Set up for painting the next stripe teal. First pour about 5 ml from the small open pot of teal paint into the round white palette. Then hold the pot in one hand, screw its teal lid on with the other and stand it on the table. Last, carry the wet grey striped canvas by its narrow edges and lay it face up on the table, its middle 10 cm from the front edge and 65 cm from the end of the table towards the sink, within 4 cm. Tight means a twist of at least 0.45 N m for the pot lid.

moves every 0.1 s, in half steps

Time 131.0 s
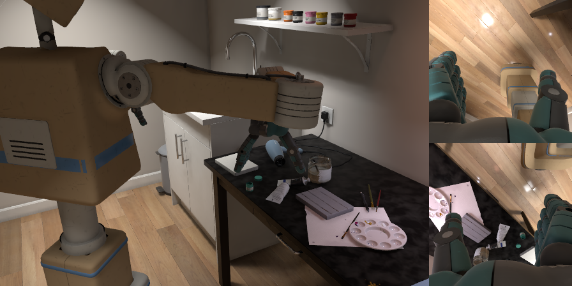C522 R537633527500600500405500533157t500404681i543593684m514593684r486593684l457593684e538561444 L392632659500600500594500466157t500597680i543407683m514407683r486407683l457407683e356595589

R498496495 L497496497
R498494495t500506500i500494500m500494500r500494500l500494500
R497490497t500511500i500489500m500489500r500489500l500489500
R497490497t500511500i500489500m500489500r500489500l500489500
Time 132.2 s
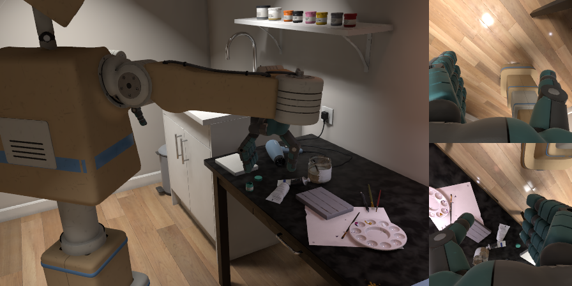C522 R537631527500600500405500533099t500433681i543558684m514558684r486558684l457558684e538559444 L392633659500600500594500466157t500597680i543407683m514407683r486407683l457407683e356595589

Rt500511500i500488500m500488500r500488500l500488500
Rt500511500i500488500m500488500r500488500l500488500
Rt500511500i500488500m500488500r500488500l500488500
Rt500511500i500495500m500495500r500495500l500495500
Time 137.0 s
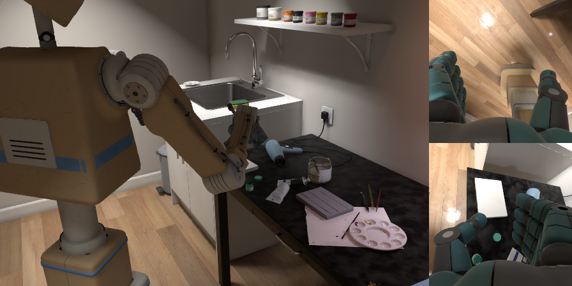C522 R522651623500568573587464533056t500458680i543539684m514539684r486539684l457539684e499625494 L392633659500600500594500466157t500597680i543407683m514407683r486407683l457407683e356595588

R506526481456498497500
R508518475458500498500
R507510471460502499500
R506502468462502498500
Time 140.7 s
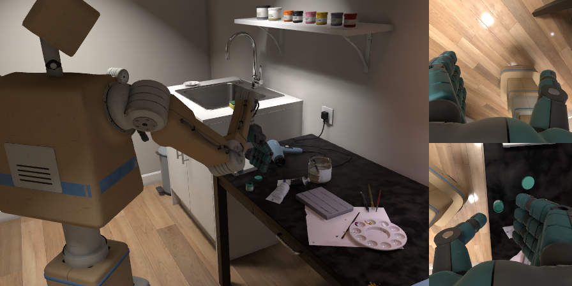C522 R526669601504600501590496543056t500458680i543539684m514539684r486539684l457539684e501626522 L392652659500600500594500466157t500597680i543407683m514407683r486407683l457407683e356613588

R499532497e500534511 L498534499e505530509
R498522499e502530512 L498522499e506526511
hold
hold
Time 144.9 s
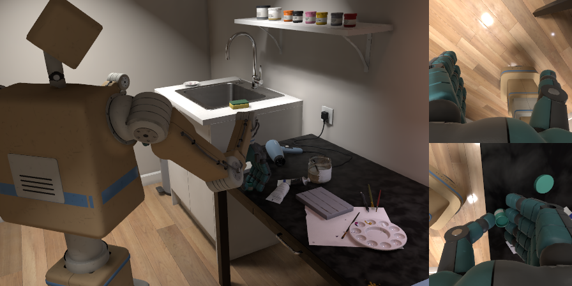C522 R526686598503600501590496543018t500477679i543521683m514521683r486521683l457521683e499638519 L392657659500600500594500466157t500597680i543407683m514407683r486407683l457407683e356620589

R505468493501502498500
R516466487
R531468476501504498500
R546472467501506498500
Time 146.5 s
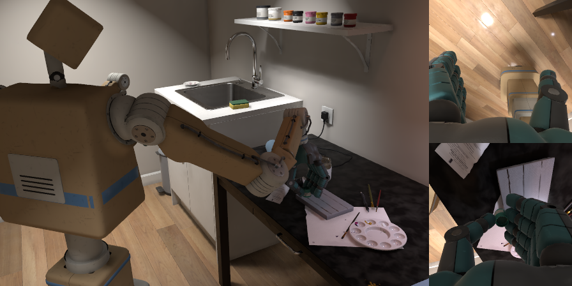C522 R576674557516598494596486523018t500478679i543521683m514521683r486521683l457521683e527624489 L392657659500600500594500466157t500597680i543407683m514407683r486407683l457407683e356620589

R564492437495508491500
R562492436494508493500
R561492438495508491500
R561492438495508491500
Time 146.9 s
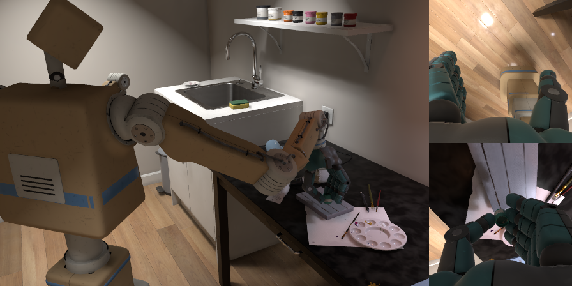C522 R590674544521597488597482518018t500478679i543521683m514521683r486521683l457521683e532619481 L392657659500600500594500466157t500597680i543407683m514407683r486407683l457407683e356620589

R562492436495508491500
R560490436495508491500
R560492436495508491500
R560492436494508489500
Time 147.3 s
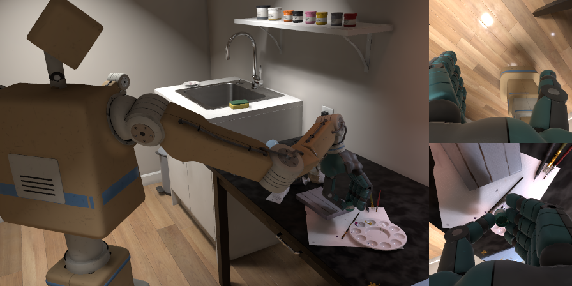C522 R604673530525595483596477513018t500478679i543521683m514521683r486521683l457521683e535614476 L392657659500600500594500466157t500597680i543407683m514407683r486407683l457407683e356620589

R558492435494508489500
R558490437496508490500
R552490439497508492500
R546490445497506492500
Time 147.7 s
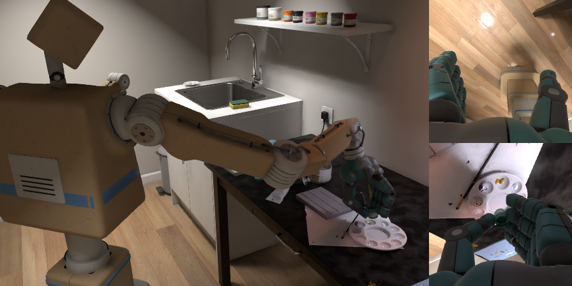C522 R617672517529593478596472508018t500478679i543521683m514521683r486521683l457521683e537610474 L392657659500600500594500466157t500597680i543407683m514407683r486407683l457407683e356620589

R534492458497504492500
R522492472496504494500
R508492486
R500494496
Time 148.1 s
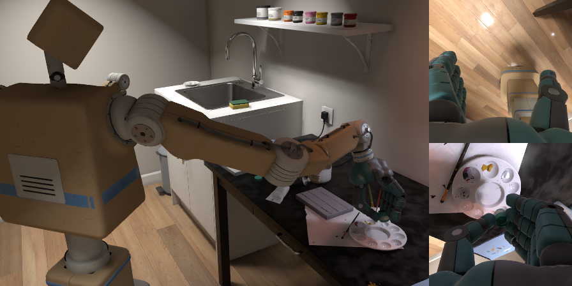C522 R622671512531592476595470507018t500478679i543521683m514521683r486521683l457521683e537608474 L392657659500600500594500466157t500597680i543407683m514407683r486407683l457407683e356620589

hold
R494496498501500498500
R494496498
hold
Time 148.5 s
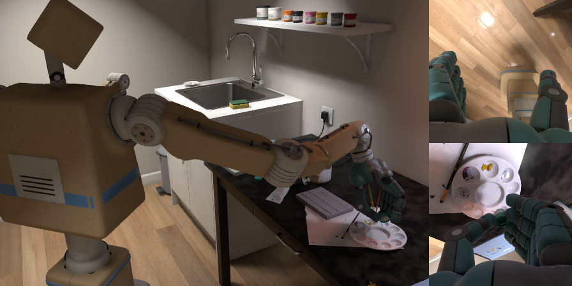C522 R622672512532592476595469507018t500478679i543521683m514521683r486521683l457521683e537609473 L392657659500600500594500466157t500597680i543407683m514407683r486407683l457407683e356620589

hold
R496494499
hold
hold
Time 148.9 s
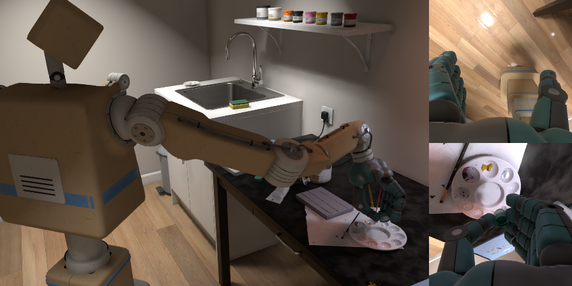C522 R622672512532592476595469507018t500478679i543521683m514521683r486521683l457521683e537608473 L392657659500600500594500466157t500597680i543407683m514407683r486407683l457407683e356620589

hold
hold
hold
hold
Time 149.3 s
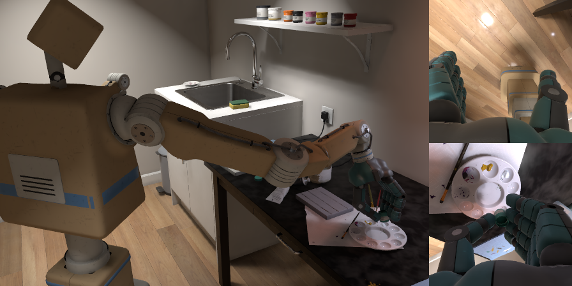C522 R622672512532592476595469507018t500478679i543521683m514521683r486521683l457521683e537608473 L392657659500600500594500466157t500597680i543407683m514407683r486407683l457407683e356620589

hold
hold
hold
hold
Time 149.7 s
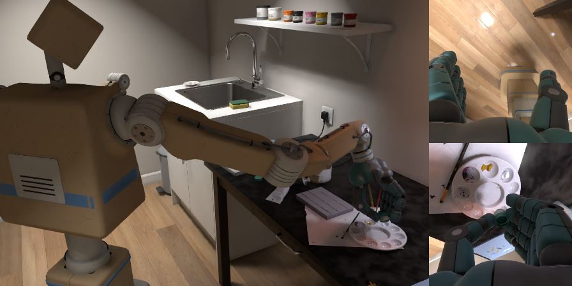C522 R622672512532592476595469507018t500478679i543521683m514521683r486521683l457521683e537608473 L392657659500600500594500466157t500597680i543407683m514407683r486407683l457407683e356620589

hold
hold
hold
hold
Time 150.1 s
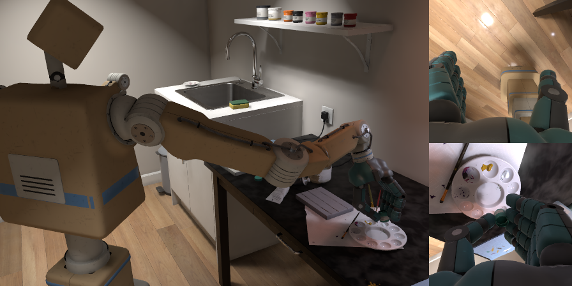C522 R622672512532592476595469507018t500478679i543521683m514521683r486521683l457521683e537608473 L392657659500600500594500466157t500597680i543407683m514407683r486407683l457407683e356620589

hold
hold
hold
hold
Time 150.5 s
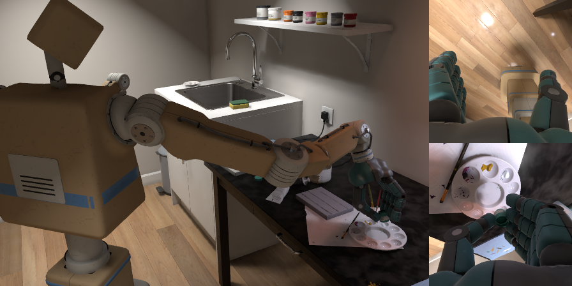C522 R622672512532592476595469507018t500478679i543521683m514521683r486521683l457521683e537608473 L392657659500600500594500466157t500597680i543407683m514407683r486407683l457407683e356620589

hold
hold
hold
hold
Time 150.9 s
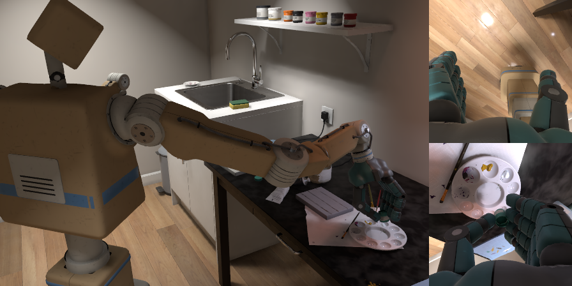C522 R622672512532592476595469507018t500478679i543521683m514521683r486521683l457521683e537608473 L392657659500600500594500466157t500597680i543407683m514407683r486407683l457407683e356620589

R496498499497500497500
R496502499492500493500
R494508500486500488500
R494510500483500484500
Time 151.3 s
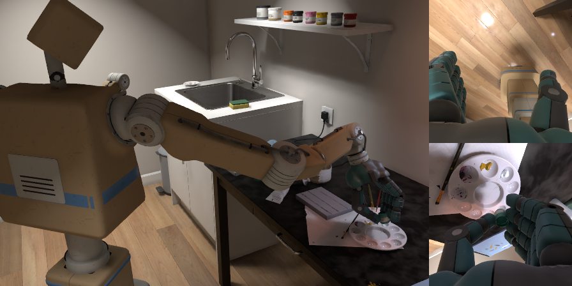C522 R622674512537587469593464509018t500478679i543521683m514521683r486521683l457521683e536611475 L392657659500600500594500466157t500597680i543407683m514407683r486407683l457407683e356620589

R494510500480500481500
R496508500476500480500
R495506502474500479500
R493502501475500477500
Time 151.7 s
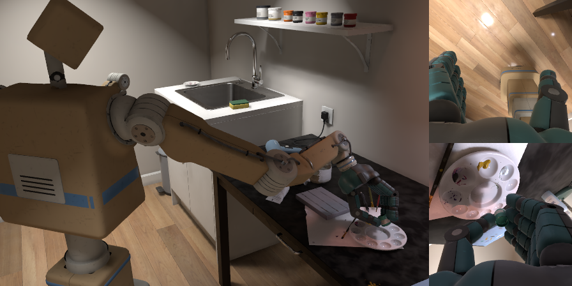C522 R622676512549574454586452517018t500478679i543521683m514521683r486521683l457521683e532619481 L392657659500600500594500466157t500597680i543407683m514407683r486407683l457407683e356620589

R494498500475498477500
R494498500473498476500
R494496500473500476500
R493496501473500476500
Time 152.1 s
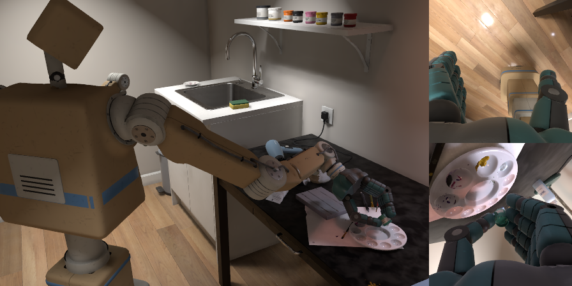C522 R622675512561554442577442527018t500478679i543521683m514521683r486521683l457521683e526627489 L392657659500600500594500466157t500597680i543407683m514407683r486407683l457407683e356620589

R493496501475500477500
R493496501476500480500
R494494500481500484500
R494496500487498488500
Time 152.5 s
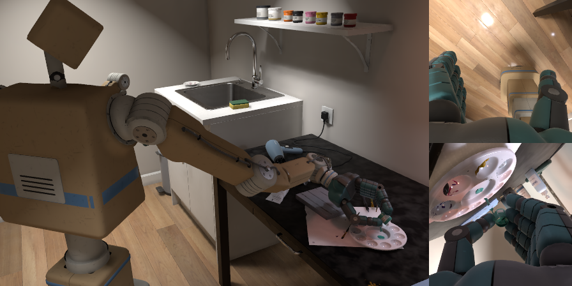C522 R622675513567535434569438537018t500478679i543521683m514521683r486521683l457521683e521630498 L392657659500600500594500466157t500597680i543407683m514407683r486407683l457407683e356620589

R493496495494498493500
R495494496
hold
hold
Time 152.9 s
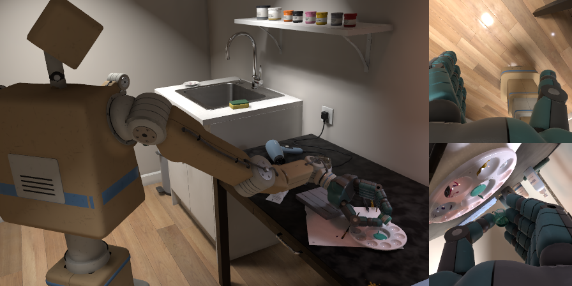C522 R621676513568533434568437538018t500478679i543521683m514521683r486521683l457521683e520630499 L392657659500600500594500466157t500597680i543407683m514407683r486407683l457407683e356620589

hold
hold
hold
hold
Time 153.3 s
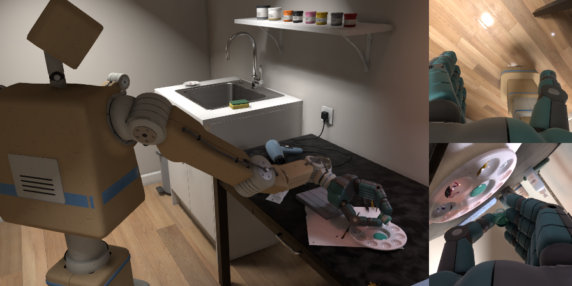C522 R621676513568533434568437538018t500478679i543521683m514521683r486521683l457521683e520630499 L392657659500600500594500466157t500597680i543407683m514407683r486407683l457407683e356620589

hold
hold
hold
hold
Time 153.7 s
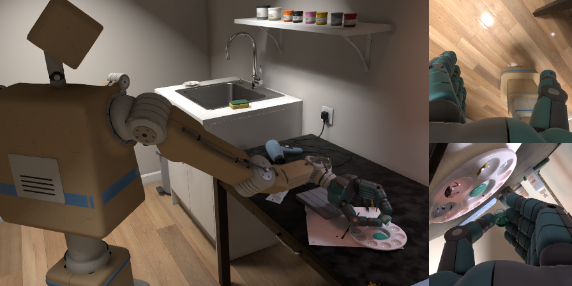C522 R621676513568533434568437538018t500478679i543521683m514521683r486521683l457521683e520630499 L392657659500600500594500466157t500597680i543407683m514407683r486407683l457407683e356620589

hold
hold
R495494496503500503500
R498494495508500507500
